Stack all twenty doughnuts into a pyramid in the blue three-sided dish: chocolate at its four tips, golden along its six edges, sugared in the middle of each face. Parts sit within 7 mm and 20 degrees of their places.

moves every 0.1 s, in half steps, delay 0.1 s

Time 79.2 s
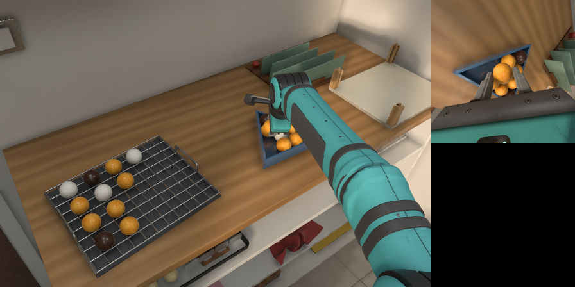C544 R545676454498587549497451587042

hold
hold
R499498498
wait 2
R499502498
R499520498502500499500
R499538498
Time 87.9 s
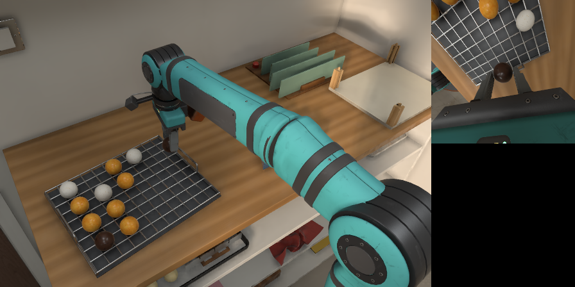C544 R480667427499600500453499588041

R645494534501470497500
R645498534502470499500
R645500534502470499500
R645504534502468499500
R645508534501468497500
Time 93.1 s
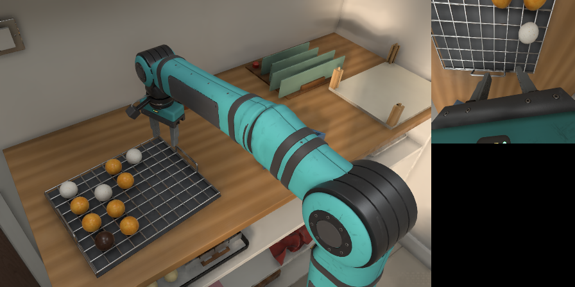C544 R463674435501600500417501555053

R388516489
R415520489
R447518494
R473516496
hold
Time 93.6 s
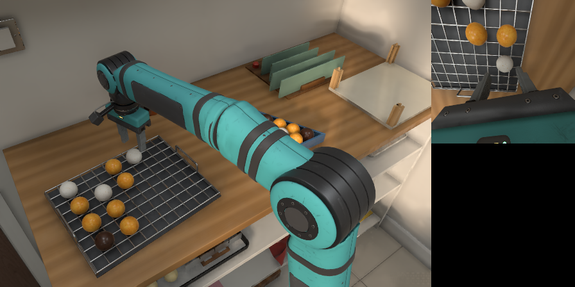C544 R446678433501600500417501555053

hold
R502498499
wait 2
R502502499
R502522499501498502500
R502542499
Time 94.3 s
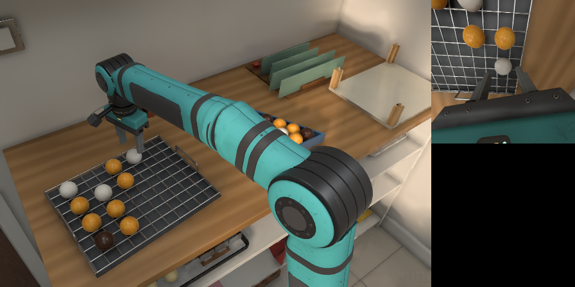C544 R445680433500600500417500555053

R503554501499500503500
R503550501
R504538498
R504522498
R501510497
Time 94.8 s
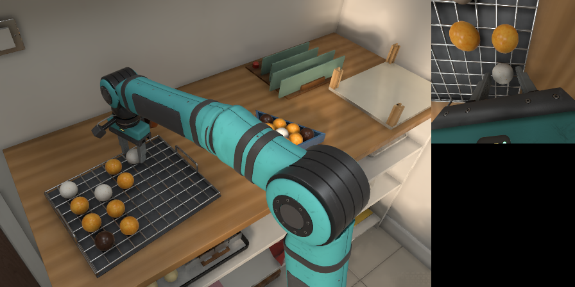C544 R446690433499600500417500555053

R502502499500500500488
hold
hold
hold
hold
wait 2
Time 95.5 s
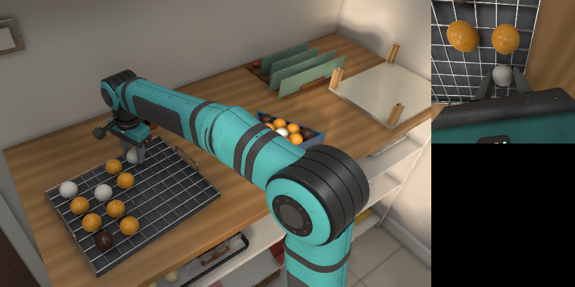C544 R446690433499600500417500555042

hold
R504494500
R514478501502500499500
R531462504
R564446509
R594442516
R619446523
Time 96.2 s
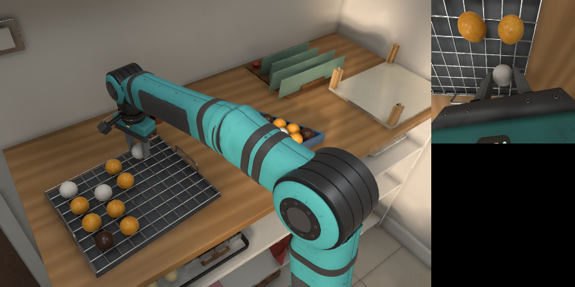C544 R454683435500600500416500555042

R630452524
R635458524
R637460525
R639464524
R640468525
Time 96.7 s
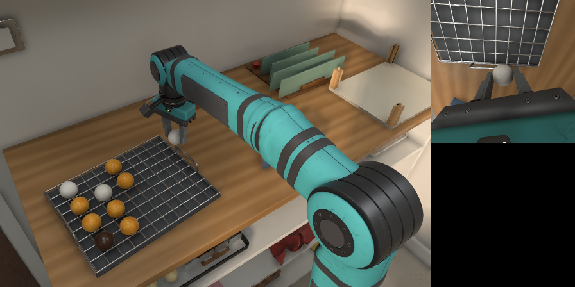C544 R481675440499600500417499555042

R640472525
R640474525
R640476525
R642478524
R640480525
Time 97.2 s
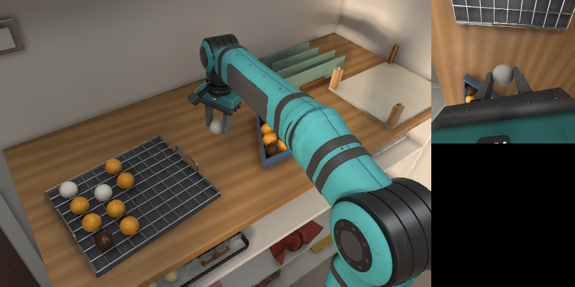C544 R510669446499600500417499555042

R640482525
R640484525
R642488524
R642492524
R637496523
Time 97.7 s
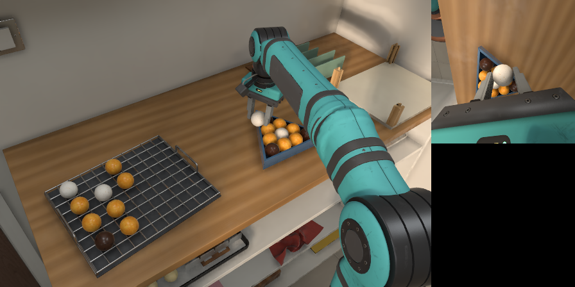C544 R540667451499600500417499555042

R618502521
R594508516
R560512511
R534512505
hold
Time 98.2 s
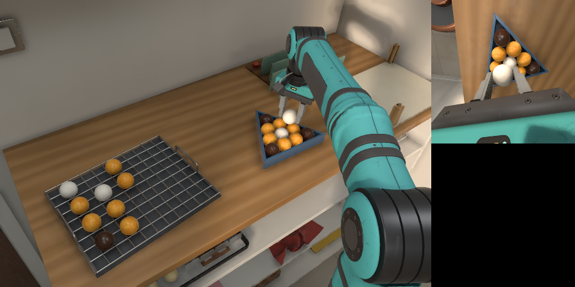C544 R558669455499600500417499555042

hold
hold
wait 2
R499502498
R499520498
R498538496
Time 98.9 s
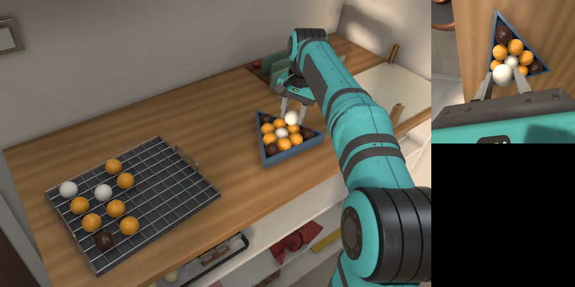C544 R558670455500600500417500555042

R498552496499500498500
R498554496
R498544496
R500532496
R501518497
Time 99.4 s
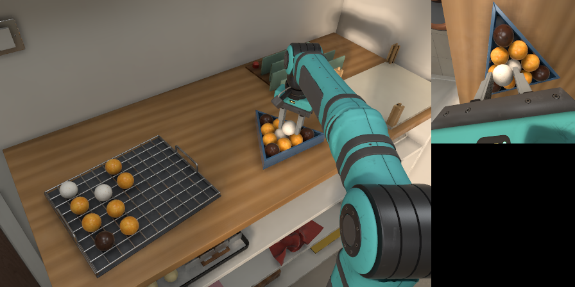C544 R558681455501600500417501555042

hold
R499502498
R499498498500500500511
hold
hold
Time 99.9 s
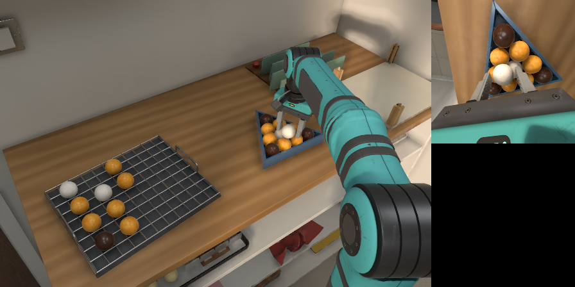C544 R558682455500600500417501555053

hold
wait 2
R498492496
R492474493501500502500
R478452489
R451434476
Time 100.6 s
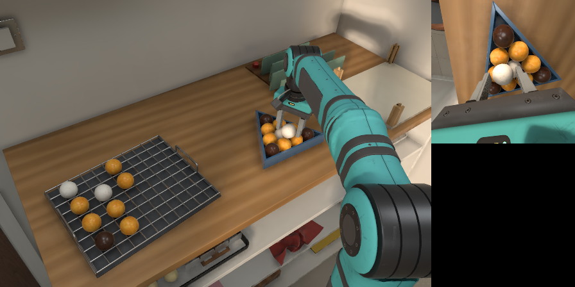C544 R557679454500600500417500555053

R420428465
R393434452
R378446445
R372462441
R369472440
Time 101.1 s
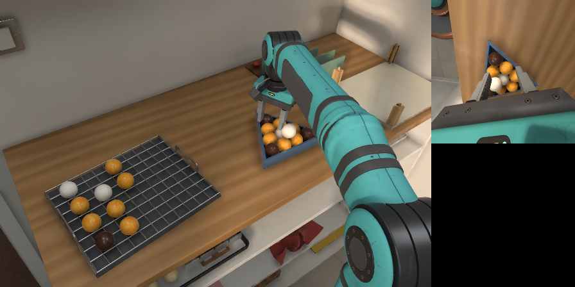C544 R537667445500600500417500555053

R367480441501500502500
R366486440
R366490440
R366494440
R366498440
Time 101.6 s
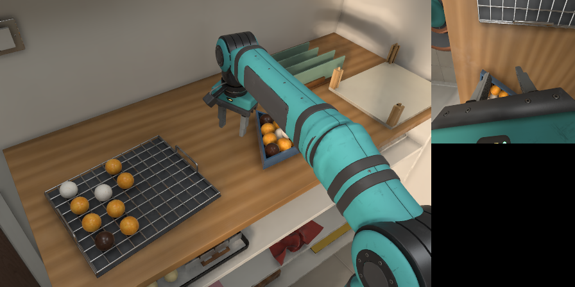C544 R509664433500600501417500555053

R364502441
R366504440
R366506440
R366508440
R366512440
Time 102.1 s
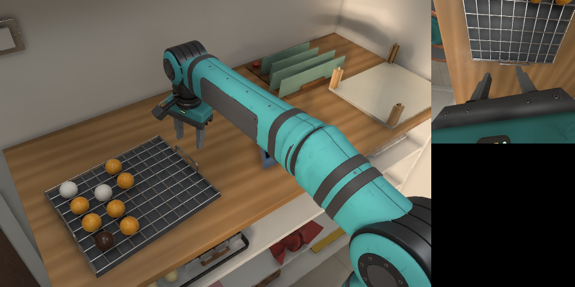C544 R481665421500600501416500555053

R365516442
R367518441
R367522441
R369526440
R370532442
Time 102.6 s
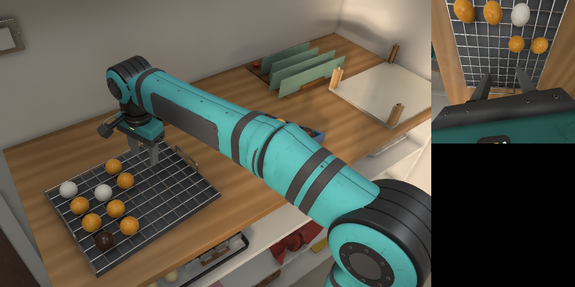C544 R453669409500600501417500555053

R376538446
R393542452
R420540463
R451534476
R476524488
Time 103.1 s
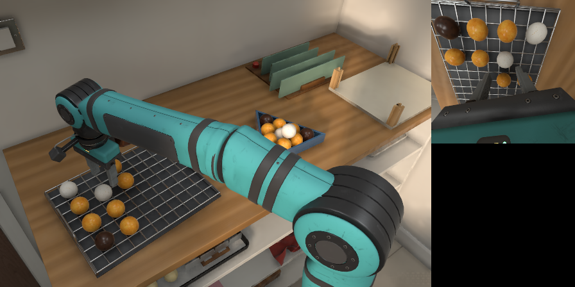C544 R432677400500600501416500555053

R491514496
hold
hold
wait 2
R504502498
R504520500
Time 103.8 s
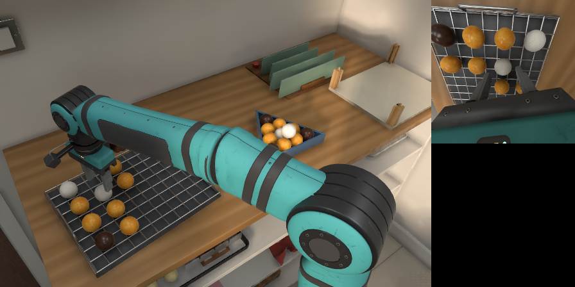C544 R431679400500600501417499555053

R505540502
R505552502
R504552500497500499500
R503536501
R502522499
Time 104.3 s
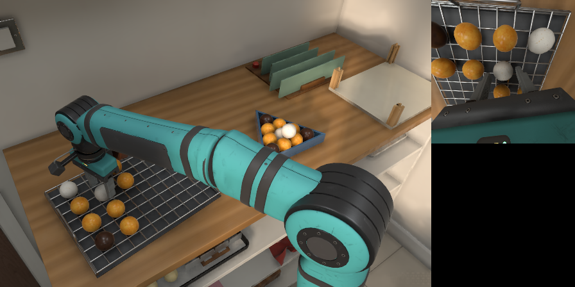C544 R431688400500600500416500555053

R502508499
R504502498501500502489
hold
hold
hold
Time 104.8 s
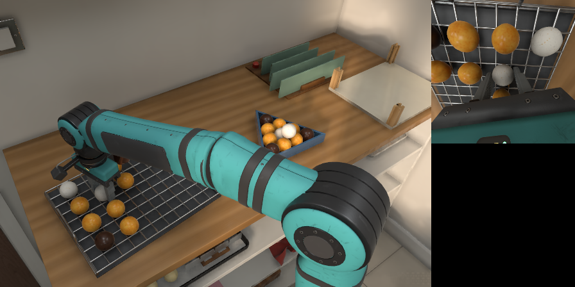C544 R431690400500600500417500555044

R502496499
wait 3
R503492501
R508476502502500499500
R518454509
R543432520
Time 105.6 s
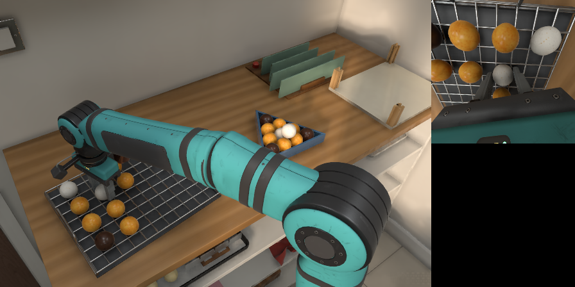C544 R432687400500600500416500555042

R571422535
R595428547
R609436556
R615448559
R619456562
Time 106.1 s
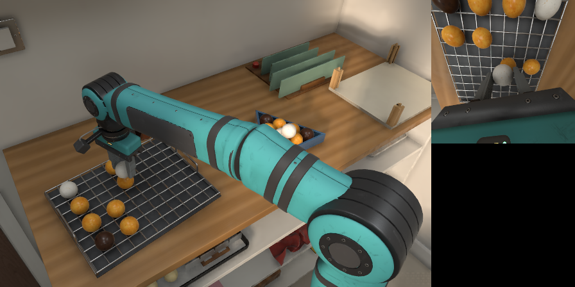C544 R450674410500600500416500555042

R623464562
R623470562
R623474562
R624478563
R626480562
